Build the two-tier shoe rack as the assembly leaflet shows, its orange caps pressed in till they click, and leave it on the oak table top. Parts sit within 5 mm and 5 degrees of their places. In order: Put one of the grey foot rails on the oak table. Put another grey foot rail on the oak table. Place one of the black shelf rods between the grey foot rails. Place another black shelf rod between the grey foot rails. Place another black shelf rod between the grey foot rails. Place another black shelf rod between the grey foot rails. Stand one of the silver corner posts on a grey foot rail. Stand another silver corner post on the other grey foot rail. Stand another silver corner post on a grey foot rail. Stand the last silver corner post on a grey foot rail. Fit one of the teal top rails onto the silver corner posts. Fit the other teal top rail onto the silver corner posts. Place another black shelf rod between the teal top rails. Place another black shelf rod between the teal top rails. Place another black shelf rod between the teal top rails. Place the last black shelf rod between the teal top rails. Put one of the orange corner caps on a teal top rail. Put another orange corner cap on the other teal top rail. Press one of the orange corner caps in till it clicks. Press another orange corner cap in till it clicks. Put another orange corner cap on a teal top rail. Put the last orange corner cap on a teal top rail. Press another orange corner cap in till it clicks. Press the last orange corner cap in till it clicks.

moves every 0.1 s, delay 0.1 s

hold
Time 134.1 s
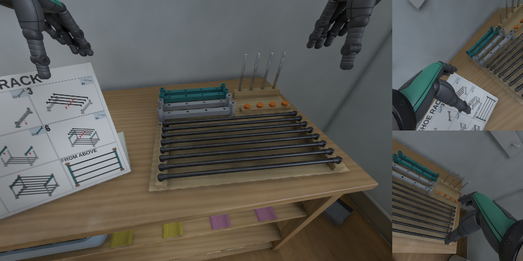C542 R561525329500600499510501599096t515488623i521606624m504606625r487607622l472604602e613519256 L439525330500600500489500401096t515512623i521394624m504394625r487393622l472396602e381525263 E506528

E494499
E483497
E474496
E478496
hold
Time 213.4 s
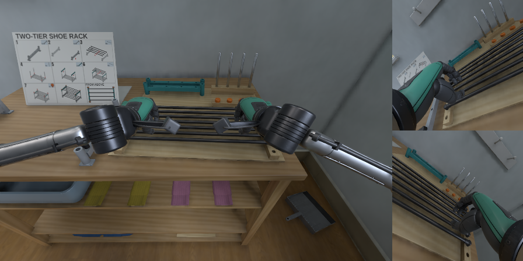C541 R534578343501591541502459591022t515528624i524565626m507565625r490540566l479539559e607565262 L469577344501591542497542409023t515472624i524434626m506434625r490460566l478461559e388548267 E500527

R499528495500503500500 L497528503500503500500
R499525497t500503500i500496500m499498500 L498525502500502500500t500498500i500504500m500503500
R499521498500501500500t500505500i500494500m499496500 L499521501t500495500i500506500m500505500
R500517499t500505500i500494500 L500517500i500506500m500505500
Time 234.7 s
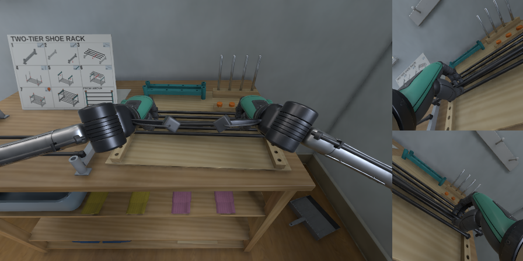C541 R533575343500591542501458591007t515535625i523557625m506557626r490543556l478542551e607564262 L468574343500591542499542409007t515464624i524442626m507442625r490458556l478458551e389549267 E500527

B504534500
B505540500
B506547500
B507553500
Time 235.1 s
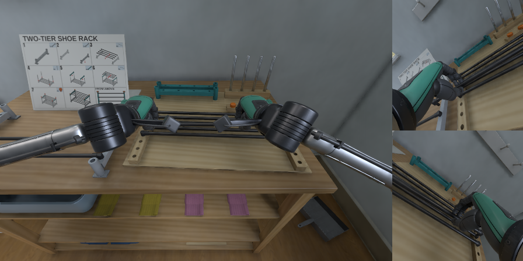C541 R534575343500591542501458591007t515535625i523557625m506557626r490543556l478542551e606564262 L468574343500591542499542409007t515464624i524442626m507442625r490458556l478458551e388549267 E500527

B507558500
Ri499494498m500489494 B508563500
B508567500
B509570500
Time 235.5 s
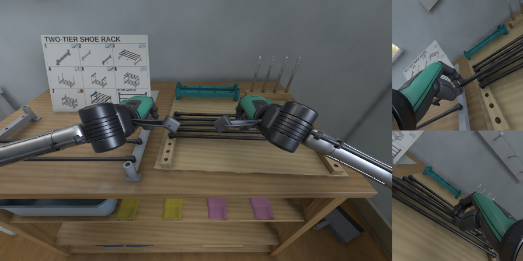C541 R534575343501591542501458591007t515535625i523557625m506556626r490543556l478542551e606564262 L469574343500591542499542409007t515464624i524442626m507442625r490458556l478458551e389549267 E500527

B509572501
B509573501
B509573500
B510573500
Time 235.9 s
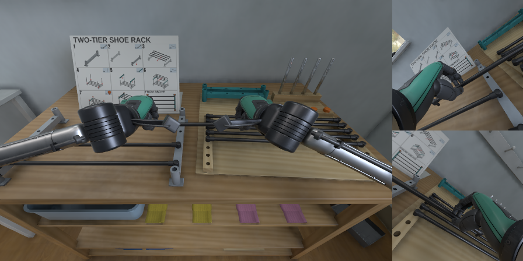C541 R534575343501591542501458591007t515535625i523557625m507556626r490543556l478542551e611564261 L469574343501591542499542409007t515464624i524442626m507442625r490458556l478458551e393549266 E500527

B510573500
B509571500
B508568500
B508564500
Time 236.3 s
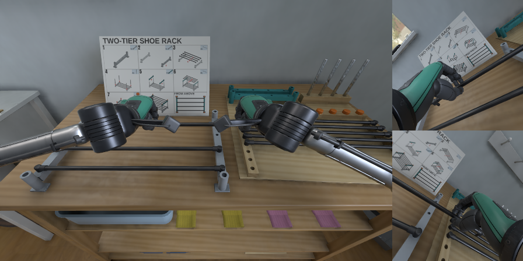C541 R534575343501591542501458591007t515535625i523557625m507556626r490543556l478542551e607564262 L469574343501591542499542409007t515464624i524442626m507442625r490458556l478458551e389549267 E500527

B507559500
B507554500
B506548501
B506543500
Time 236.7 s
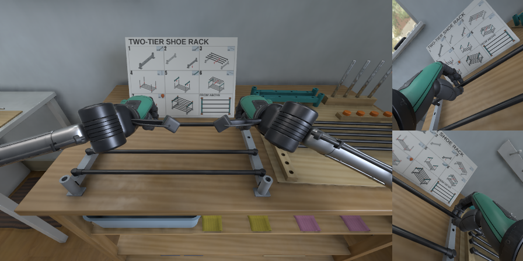C541 R534575343501591542501458591007t515535625i523557625m507556626r490543556l478542551e610564262 L469574343501591542499542409007t515464624i524442626m507442625r490458556l478458551e392549266 E500527

Lt502484494i498510496m499508496r500499499 B504536500
B504529500
B502520501
B502513500
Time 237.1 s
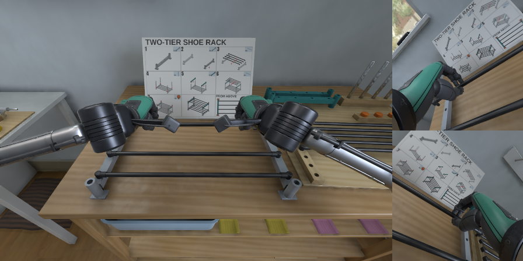C541 R534575343501591542501458591007t515535625i523557625m507556625r490543556l478542551e607564262 L469574343501591542499542409007t516464624i524443625m506442625r490457555l478458551e389549267 E500527

hold
hold
hold
hold
